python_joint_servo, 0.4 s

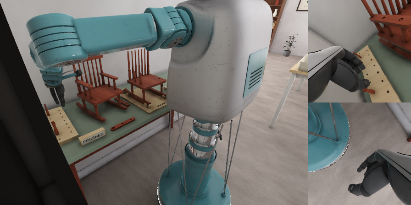R joints -12 22 -31 54 19 -31 15, 36 -299 458, -66 -6 -75, 74 7 -67, 24, tips 15 19 124, 16 74 126, 6 43 74. L joints 54 90 -70 101 70 -32 25, 451 507 898, 0 -1 -100, -100 -5 0, 27, tips 15 -26 124, 24 -68 126, 6 -68 126. Torso joints 312. Base. Camera -308 646 1260, 63 -60 -49, -69 -73 0
right.servo_j([-0.216, 0.384, -0.548, 0.941, 0.337, -0.547, 0.257])
right.gripper.move(0.024)
right.move_thumb(0.015, 0.019, 0.124)
right.move_index(0.016, 0.074, 0.126)
right.move_middle(0.006, 0.043, 0.074)
left.servo_j([0.945, 1.574, -1.220, 1.762, 1.227, -0.566, 0.435])
left.gripper.move(0.027)
left.move_thumb(0.015, -0.026, 0.124)
left.move_index(0.024, -0.068, 0.126)
left.move_middle(0.006, -0.068, 0.126)
torso.move(0.312)
base.move(0.000, 0.000, 0.000)

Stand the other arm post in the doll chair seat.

right.servo_j([-0.216, 0.384, -0.548, 0.940, 0.337, -0.546, 0.257])
right.gripper.move(0.025)
right.move_thumb(0.015, 0.019, 0.125)
right.move_middle(0.006, 0.043, 0.075)
left.servo_j([0.875, 1.492, -1.257, 1.563, 1.075, -0.483, 0.662])
left.move_index(0.024, -0.067, 0.126)
